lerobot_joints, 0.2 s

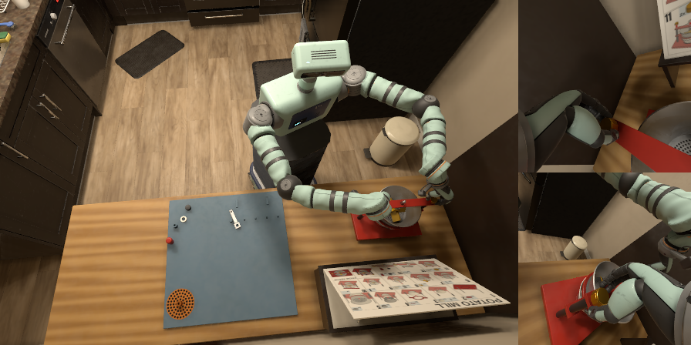R joints 93 28 -48 60 135 -102 -15, 562 15 212, 0 0 -100, -12 99 0, 35, tips 13 16 104, 17 63 105, 3 63 105. L joints 99 50 -72 74 99 -112 118, 654 220 213, 0 0 -100, -78 -62 0, 19, tips 13 -23 104, 18 -54 105, 4 -56 105. Torso joints 228. Base. Camera 665 -517 1207, -38 19 -90, 46 89 -1
{"right_j1.pos": 93.0, "right_j2.pos": 28.4, "right_j3.pos": -47.9, "right_j4.pos": 60.0, "right_j5.pos": 134.6, "right_j6.pos": -101.7, "right_j7.pos": -14.8, "right_grip.pos": 43, "right_thumb_x.pos": 12.8, "right_thumb_y.pos": 15.7, "right_thumb_z.pos": 104.4, "right_index_x.pos": 17.5, "right_index_y.pos": 63.3, "right_index_z.pos": 105.1, "right_middle_x.pos": 3.5, "right_middle_y.pos": 63.4, "right_middle_z.pos": 105.1, "left_j1.pos": 99.5, "left_j2.pos": 50.5, "left_j3.pos": -72.0, "left_j4.pos": 74.5, "left_j5.pos": 98.5, "left_j6.pos": -112.2, "left_j7.pos": 118.3, "left_grip.pos": 24, "left_thumb_x.pos": 12.5, "left_thumb_y.pos": -22.5, "left_thumb_z.pos": 104.3, "left_index_x.pos": 17.6, "left_index_y.pos": -53.5, "left_index_z.pos": 105.2, "left_middle_x.pos": 4.1, "left_middle_y.pos": -55.6, "left_middle_z.pos": 105.0, "t1.pos": 228.4, "forward.pos": 0.0, "left.pos": 0.0, "turn_left.pos": 0.0}

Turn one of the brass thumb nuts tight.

{"right_j1.pos": 93.0, "right_j2.pos": 28.4, "right_j3.pos": -47.8, "right_j4.pos": 60.0, "right_j5.pos": 134.6, "right_j6.pos": -101.7, "right_j7.pos": -14.9, "right_grip.pos": 44, "right_thumb_x.pos": 13.0, "right_thumb_y.pos": 16.0, "right_thumb_z.pos": 104.5, "right_index_x.pos": 17.4, "right_index_y.pos": 63.1, "right_index_z.pos": 105.5, "right_middle_x.pos": 3.4, "right_middle_y.pos": 63.6, "right_middle_z.pos": 105.1, "left_j1.pos": 92.4, "left_j2.pos": 56.2, "left_j3.pos": -62.8, "left_j4.pos": 80.4, "left_j5.pos": 92.9, "left_j6.pos": -95.8, "left_j7.pos": 84.9, "left_grip.pos": 6, "left_thumb_x.pos": 12.7, "left_thumb_y.pos": -32.8, "left_thumb_z.pos": 102.4, "left_index_x.pos": 17.0, "left_index_y.pos": -47.1, "left_index_z.pos": 103.3, "left_middle_x.pos": 3.9, "left_middle_y.pos": -51.7, "left_middle_z.pos": 103.5, "t1.pos": 228.3, "forward.pos": 0.0, "left.pos": 0.0, "turn_left.pos": 0.0}
